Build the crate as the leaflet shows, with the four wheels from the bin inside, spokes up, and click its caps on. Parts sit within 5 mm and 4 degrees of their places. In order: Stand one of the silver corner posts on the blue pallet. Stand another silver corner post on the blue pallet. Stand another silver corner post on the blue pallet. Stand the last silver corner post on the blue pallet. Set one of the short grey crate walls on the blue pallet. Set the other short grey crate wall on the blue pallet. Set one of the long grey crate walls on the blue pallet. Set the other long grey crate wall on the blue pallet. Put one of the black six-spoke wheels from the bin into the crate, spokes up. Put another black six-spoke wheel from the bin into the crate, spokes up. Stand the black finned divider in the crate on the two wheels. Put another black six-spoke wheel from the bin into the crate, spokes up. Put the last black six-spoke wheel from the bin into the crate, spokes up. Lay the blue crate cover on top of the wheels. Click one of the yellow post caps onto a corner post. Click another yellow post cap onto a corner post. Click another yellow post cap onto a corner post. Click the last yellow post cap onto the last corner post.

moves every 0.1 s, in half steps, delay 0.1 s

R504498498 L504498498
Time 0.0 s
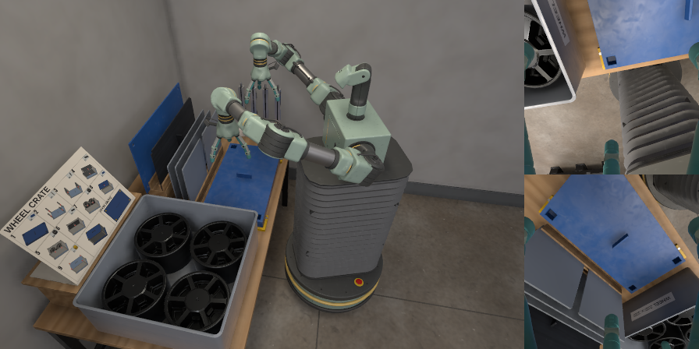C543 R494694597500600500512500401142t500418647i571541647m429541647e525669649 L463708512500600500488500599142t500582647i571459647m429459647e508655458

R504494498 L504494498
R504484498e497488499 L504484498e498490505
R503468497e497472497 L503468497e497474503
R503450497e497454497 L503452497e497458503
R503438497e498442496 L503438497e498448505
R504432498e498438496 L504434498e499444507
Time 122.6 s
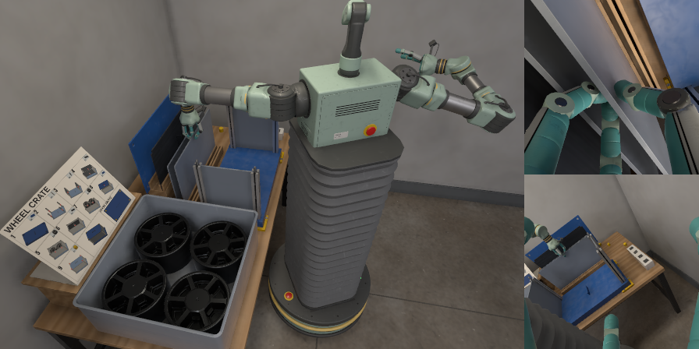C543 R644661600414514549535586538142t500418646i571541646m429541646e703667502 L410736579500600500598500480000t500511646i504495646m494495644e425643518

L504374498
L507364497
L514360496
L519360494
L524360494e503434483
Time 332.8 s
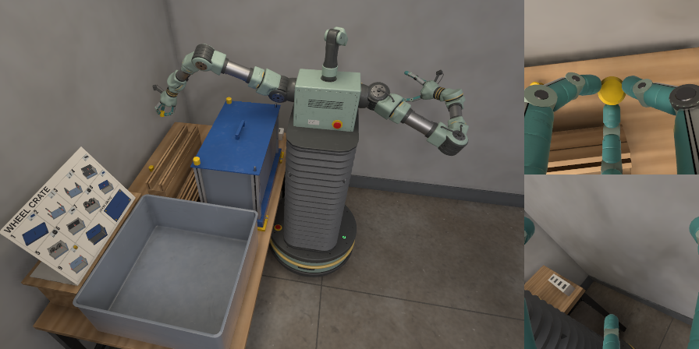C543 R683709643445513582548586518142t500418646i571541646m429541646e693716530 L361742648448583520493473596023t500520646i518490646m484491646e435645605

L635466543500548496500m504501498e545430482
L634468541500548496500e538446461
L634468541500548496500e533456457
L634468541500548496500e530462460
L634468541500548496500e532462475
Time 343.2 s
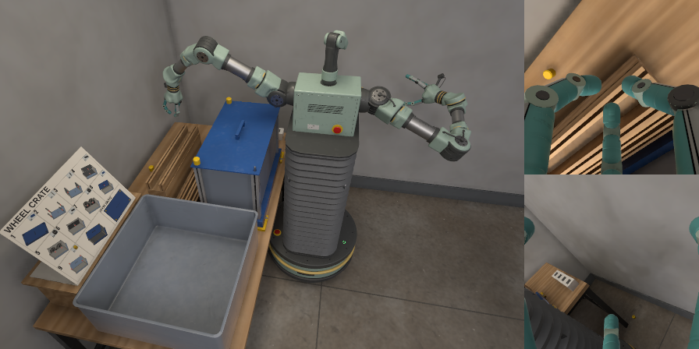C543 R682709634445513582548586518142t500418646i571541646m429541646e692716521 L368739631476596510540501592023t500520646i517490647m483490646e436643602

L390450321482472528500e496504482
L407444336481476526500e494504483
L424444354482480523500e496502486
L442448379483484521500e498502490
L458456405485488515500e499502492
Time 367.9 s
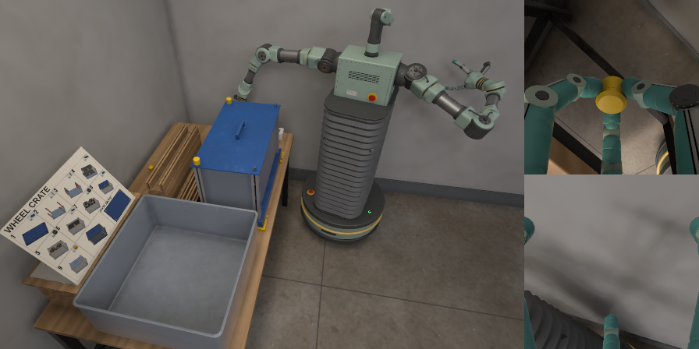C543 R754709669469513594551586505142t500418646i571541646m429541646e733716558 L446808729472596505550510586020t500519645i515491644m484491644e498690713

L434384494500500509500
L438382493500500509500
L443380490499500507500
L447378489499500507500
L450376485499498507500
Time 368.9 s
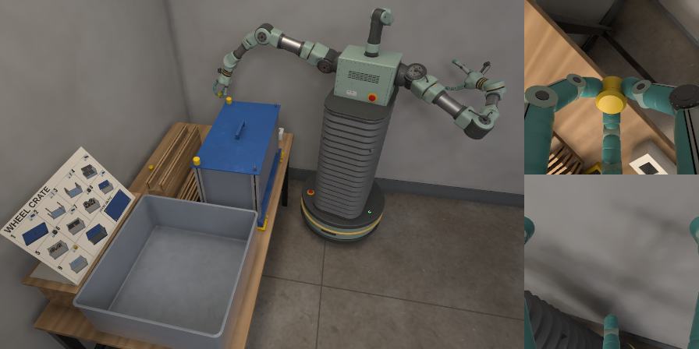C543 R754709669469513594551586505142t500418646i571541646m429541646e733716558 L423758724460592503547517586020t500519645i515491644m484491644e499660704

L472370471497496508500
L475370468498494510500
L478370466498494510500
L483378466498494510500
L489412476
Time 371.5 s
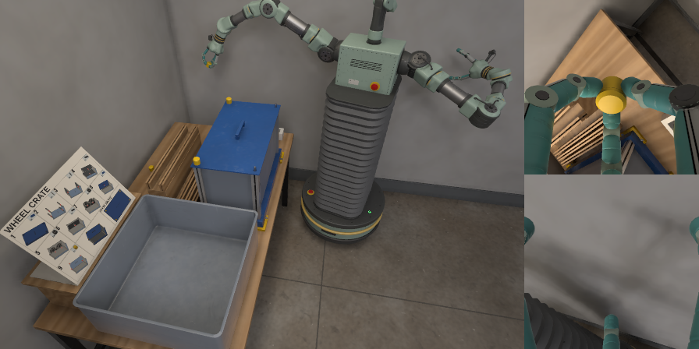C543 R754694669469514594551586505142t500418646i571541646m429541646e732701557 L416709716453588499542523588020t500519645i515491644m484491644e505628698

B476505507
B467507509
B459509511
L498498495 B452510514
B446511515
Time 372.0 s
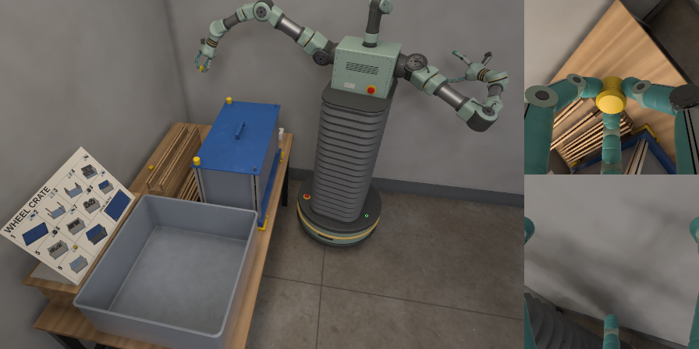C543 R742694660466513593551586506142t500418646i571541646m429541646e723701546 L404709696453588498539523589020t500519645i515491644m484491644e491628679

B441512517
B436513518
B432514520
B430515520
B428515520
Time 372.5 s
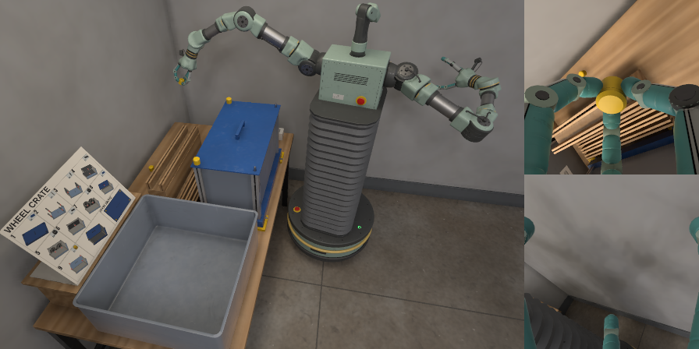C543 R721694642460513591550586510142t500418646i571541646m429541646e709701526 L380709655453588494533523592020t500519645i515491644m484491644e468628643

B427515520
B428514521
B430514521
B432514519
B435513518
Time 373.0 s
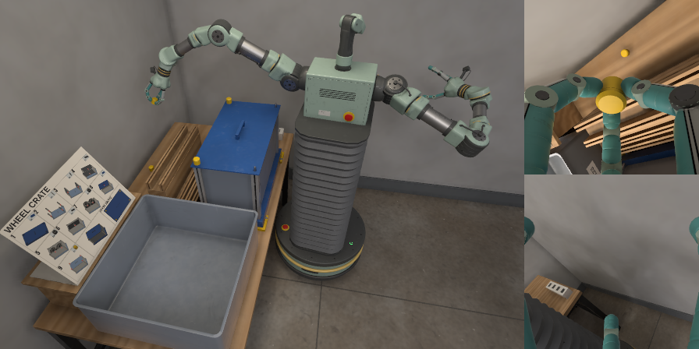C543 R699694621454513588550586513142t500418646i571541646m429541646e697701508 L359709611454588491527523594020t500519645i515491644m484491644e450628610

B440512517
B446511516
B452511514
B459509512
B466507509
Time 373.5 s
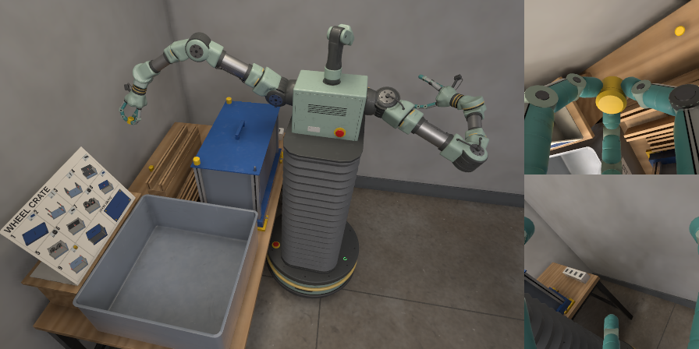C543 R680694599448513585549586516142t500418646i571541646m429541646e685701485 L341709568454588489521523595020t500519645i515491644m484491644e431628570

B475505507
B483504505
L504494505498500501500 B492502503
hold
hold
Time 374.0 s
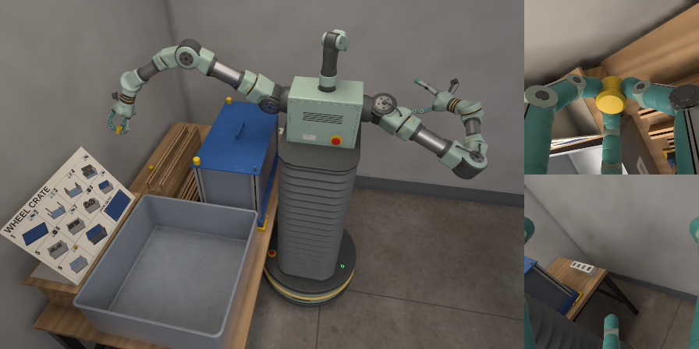C543 R675694592447513584549586517142t500418646i571541646m429541646e682701480 L336709554454588488519523595020t500519645i515491644m484491644e427628561

hold
hold
hold
hold
hold
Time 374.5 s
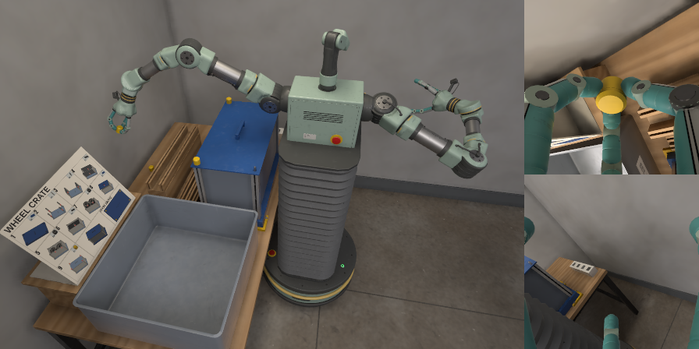C543 R675694593447513583548586517142t500418646i571541646m429541646e682701480 L336709555454588487519524595020t500519645i515491644m484491644e427628561

hold
L524496515499502498500
L547496532500502496500
L578494553499504494500
L598494568500504491500
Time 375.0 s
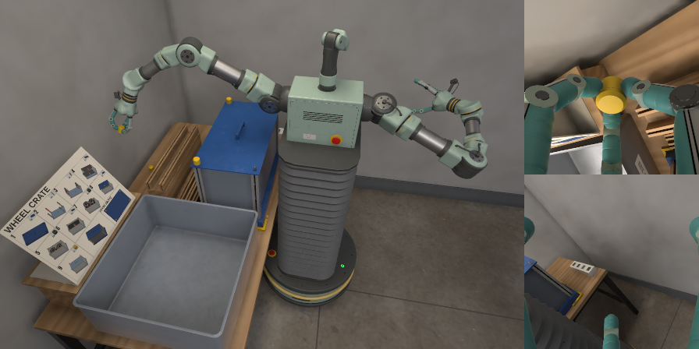C543 R675694593447513584549586517142t500418646i571541646m429541646e682701480 L341709558455589487520524595020t500519645i515491644m484491644e431623564

L614494578500506491500
L620494582501506488500t500476486i471516479
L620494582501506488500
L619496580501506487500
L619496580501506488500
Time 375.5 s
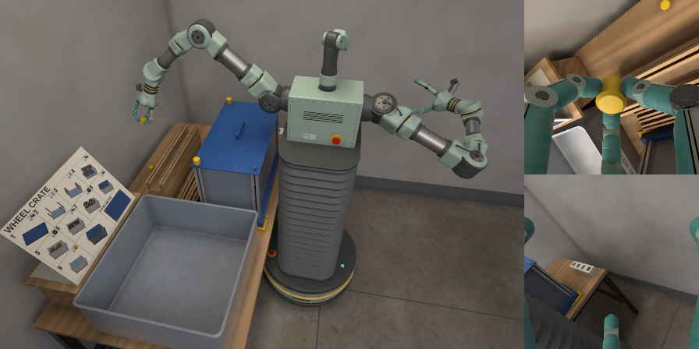C543 R675694593447514584548586517142t500418646i571541646m429541646e682701480 L364708575461591489525522594020t500519645i515491644m484491644e444610575

L616496578501504488500
L597496564500504491500
L574498548500502491500e534478511
L555500535500502491500e508482468
L544500529501502493500e490486434
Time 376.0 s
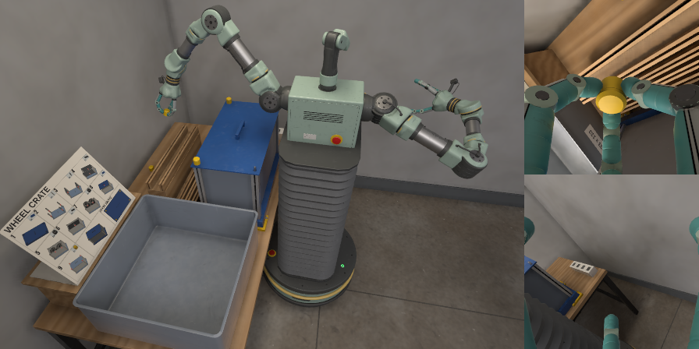C543 R675694593447514583548586517142t500418646i571541646m429541646e682701480 L385708589466594490529520593020t500519645i515491644m484491644e454604581

L539496529e487490431
L555496539500504496500e489494435
L580494556501504493500e491496445
L604494572500506491500e495496459
L616494578500506491500e499496478
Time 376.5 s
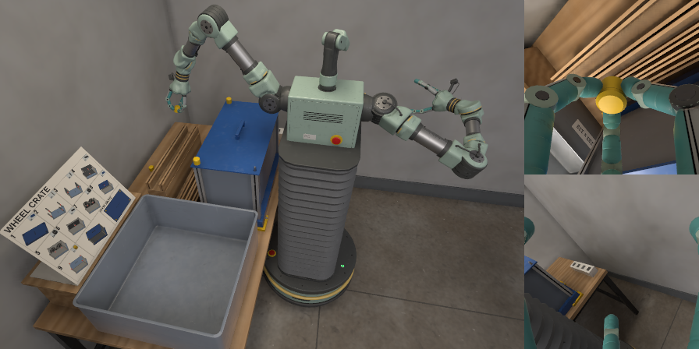C543 R675694593447513583548586517142t500418646i571541646m429541646e682701480 L398708598471595491532518593020t500519645i515491644m484491644e452602569

L621494575500506489500e503498497
L623496570500506489500e498502501
L627496564501506488500e488510497
L631496558501504488500e474518496
L632496551501504488500e464528498
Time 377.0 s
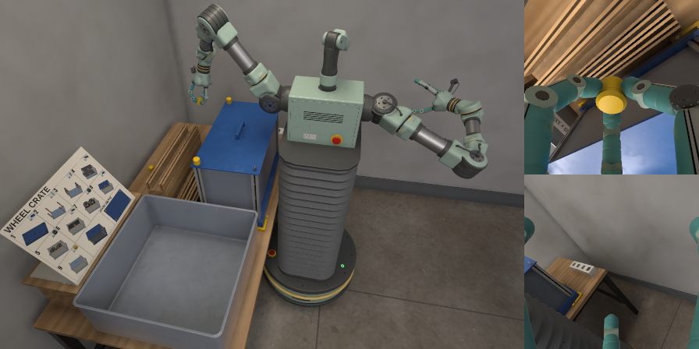C543 R675694593447513583548586517142t500418646i571541646m429541646e682701480 L424707613477597492538516591020t500519645i515491644m484491644e451602568

L634496545501506488500e457536506
L637498537501506488500e452546515
L639496532500506489500e449554527
L641496522500504489500e464546542
L641496516500504489500t500475486i471517479
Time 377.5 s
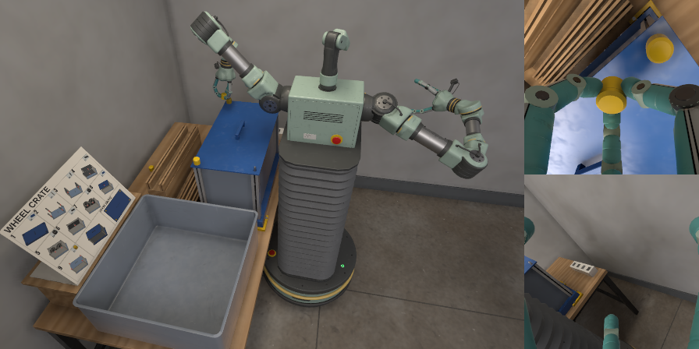C543 R675694593447513583548586517142t500418646i571541646m429541646e682701480 L449707621483598493542514590020t500519645i515491644m484491644e444609570

L642496509501504488500
L645496501501506488500e514512570
L644496495500506489500e523508575
L645498490500504489500e527512584
L641498487500504489500e537510588
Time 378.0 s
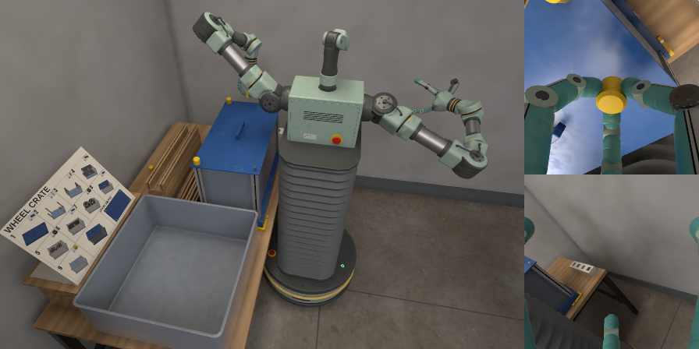C543 R675694593447513583548586517142t500418646i571541646m429541646e682701480 L483706624489599494546511588020t500519645i515491644m484491644e446613587

L638498485500504489500e543514590
L621498486500504489500e543514582
L595498488e537516569
L562498492e523514547
L532500494
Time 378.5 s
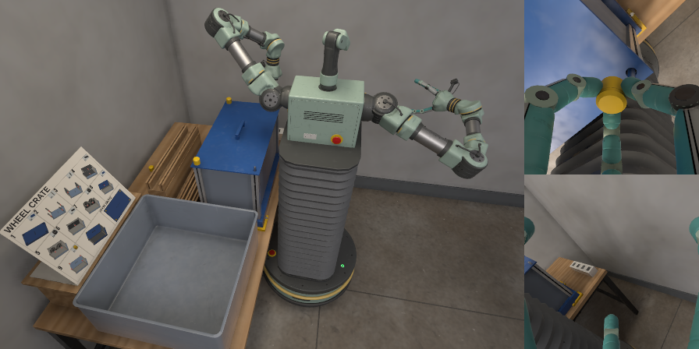C543 R675694593447513584548586517142t500418646i571541646m429541646e682701480 L508706622494600494549508587020t500519645i515491644m484491644e454615602

hold
Lt500476486i472517479m529516479
hold
hold
Li471517479
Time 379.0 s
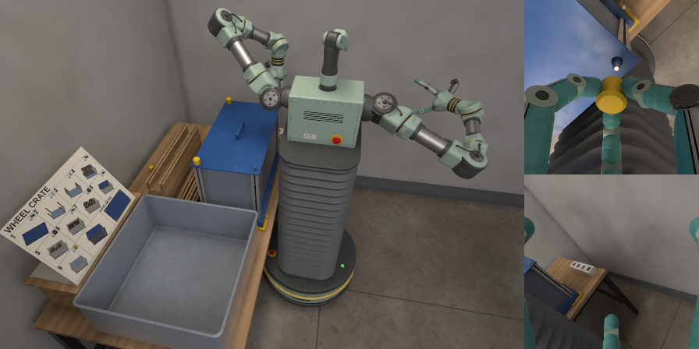C543 R675694593447513583548586517142t500418646i571541646m429541646e682701480 L511706621495600494549508587020t500519645i516491644m484491644e455615604

hold
L496498500
L493498499
hold
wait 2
L499500498
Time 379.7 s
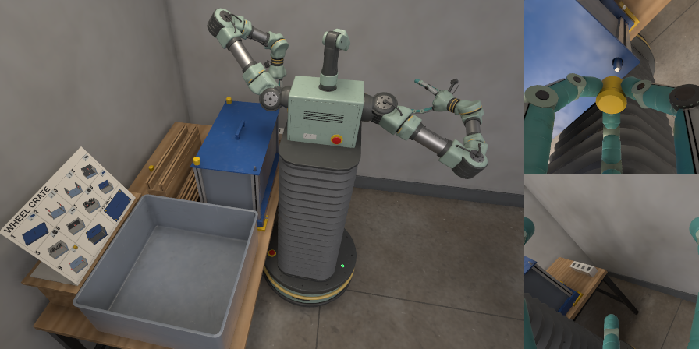C543 R675694593447513583548586517142t500418646i571541646m429541646e682701480 L510706621495600494549508587020t500519645i516491644m484491644e454616603

L500516500
L501536502
L501548502
L500548500
L499532498
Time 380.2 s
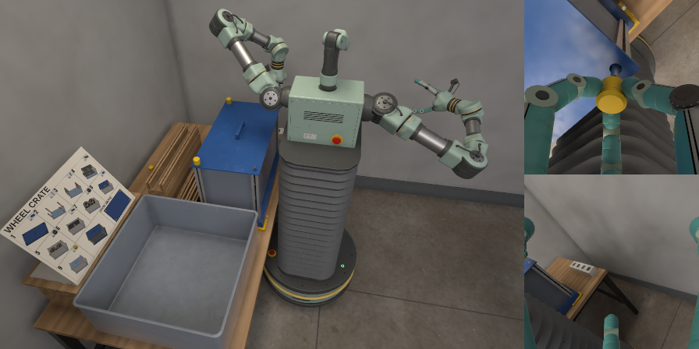C543 R675694593447513583548586517142t500418646i571541646m429541646e682701480 L511713622495600494549508587020t500519645i516491644m484491644e456618608

L499516498
hold
hold
hold
hold
L497500499
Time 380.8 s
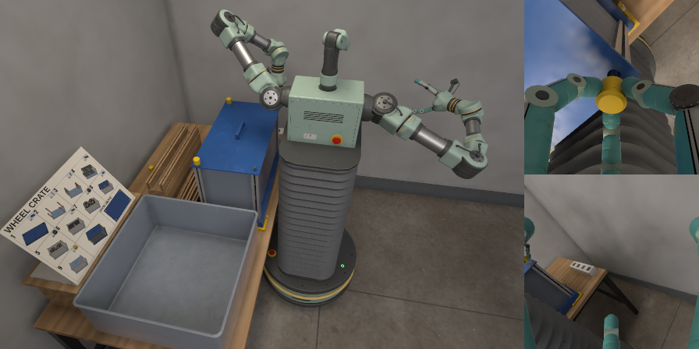C543 R675694593447513583548586517142t500418646i571541646m429541646e682701480 L511715622495600494549508587020t500519645i516491644m484491644e457619609

L497506499e496510506
L497510497e493516510
L497512497e494518511
L497512499e495516513
L497514499e498516514
L497514499e498516514
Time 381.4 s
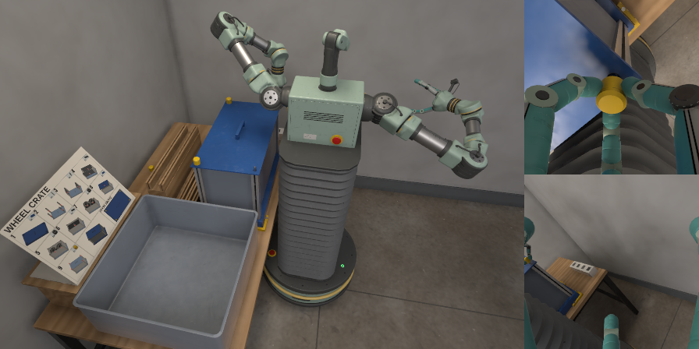C543 R675694593447513583548586517142t500418646i571541646m429541646e682701480 L511717622495600494549508587020t500519645i516491644m484491644e456621611

L498514496e497516512
L499512498
L497512499t500475486i470516479m529517479
L497512499
L497514499
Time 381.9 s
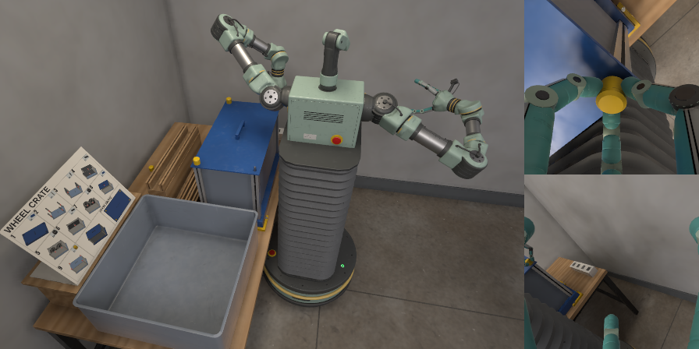C543 R675694593447513583548586517142t500418646i571541646m429541646e682701480 L511720622495600494549508587020t500518645i515491644m484491644e456624613

L497512497
L497498499
hold
hold
hold
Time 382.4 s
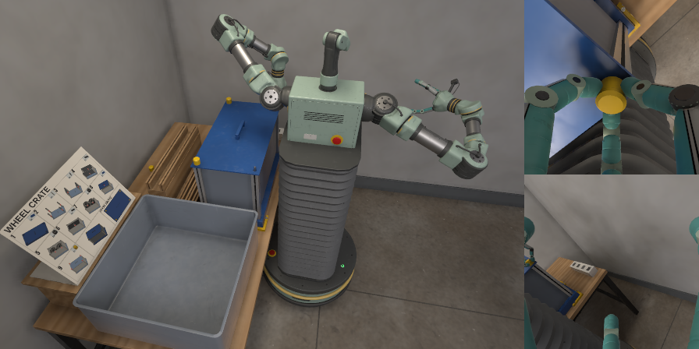C543 R675694593447513583548586517142t500418646i571541646m429541646e682701480 L511721622495600494549508587020t500518645i515491644m484491644e456624613

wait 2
L497498499t500479489i475515483m525515483
L497496499t500491496i489507494m511507494
Lt500501500i500500501m500500501
L497490499t500501500i501499500m499499500
L497468499t500502500i502498500m498499500
L492444501t500503499i503498499m497498499
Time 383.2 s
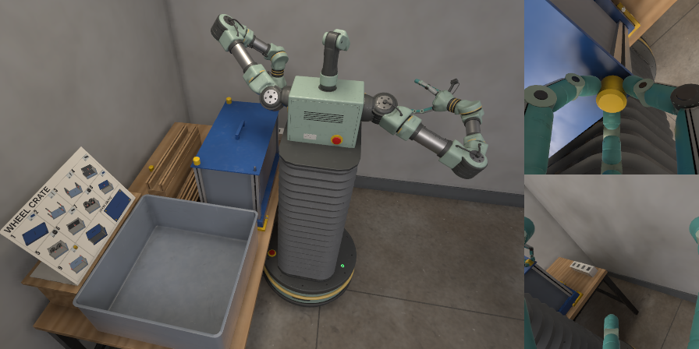C543 R675694593447513583548586517142t500418646i571541646m429541646e682701480 L511719622495600494549508587026t500521646i518489645m482490645e455624613

L468426512503496501500
L438426528503492503500t500502500i502499500m498499500
L406446544507486506500t500503501i503499501m497498501
L385470556508484508500t500503502i503498502m497498502
L373486563509482509500t500503501i503498501e439530446
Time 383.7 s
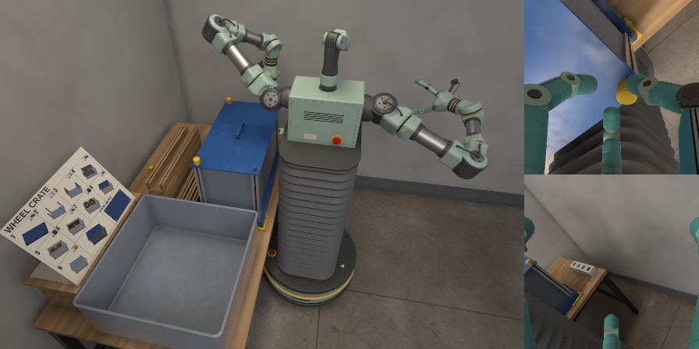C543 R675694593447513583548586517142t500418646i571541646m429541646e682701480 L501707627494600496544506590033t500525645i521488645m479488645e448621602

L367494566507480510500m498499501
L367496566507480510500i502499500
L367496566507480510500t500501500
L367496566509482511500
L366494564509482511500
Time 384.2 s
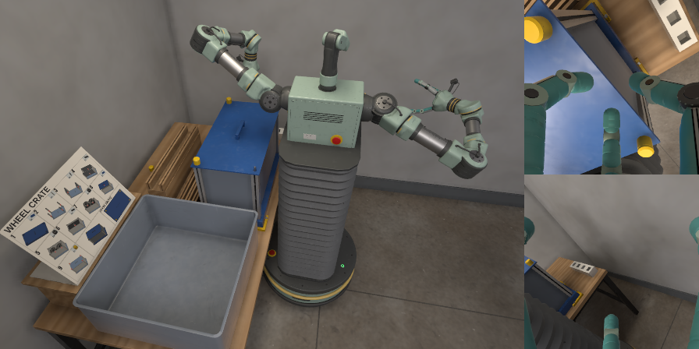C543 R675694593447513583548586517142t500418646i571541646m429541646e682701480 L472706643488599500530503595039t500528646i524486646m476486646e435628590

L363496557509480511500
L360496545509480511500
L357498518509480511500
L357498489509480511500
L359502460509480511500
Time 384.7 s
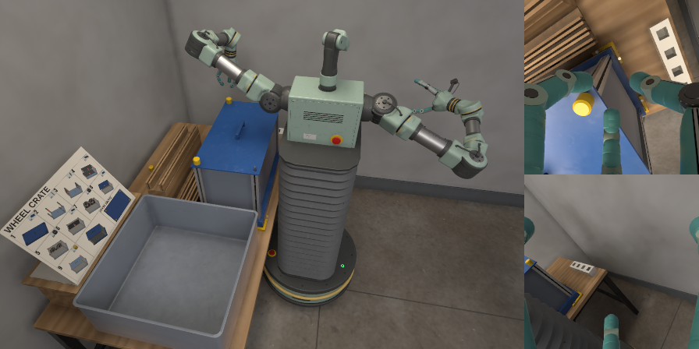C543 R675694593447513583548586517142t500418646i571541646m429541646e682701480 L443705650482598504516499599039t500528646i524486646m476486646e430631583

L366506441509482511500
L371516431508482512500
L374526429507484510500
L376538428507484510500
L379548429506484508500
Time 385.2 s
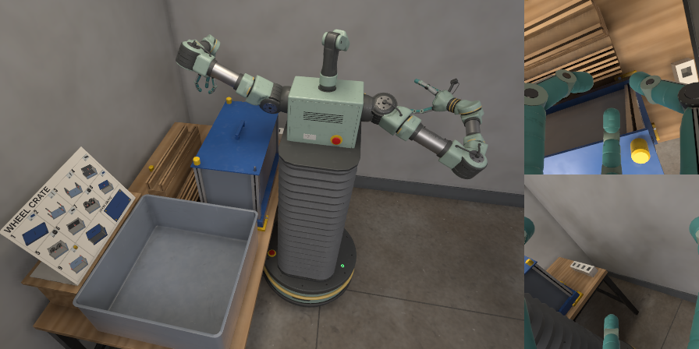C543 R675694593447513583548586517142t500418646i571541646m429541646e682701480 L416709638475597507504493600039t500528646i524486646m476486646e424635566

L380552429506482508500
L381552430506482508500
L381552430506484508500
L381552430507484510500
L381552430507484510500
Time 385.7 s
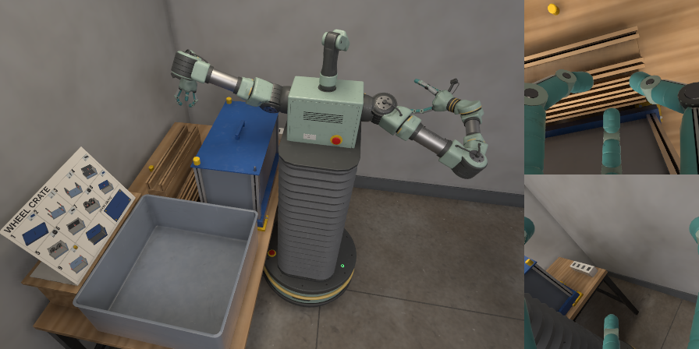C543 R675694593447513583548586517142t500418646i571541646m429541646e682701480 L391721624469595508493489599039t500528646i524486646m476486646e422639555

L382552432506484508500
L382552432506484508500
L382554432508484508500e484546479
L384554431508484508500
L385556433508484508500
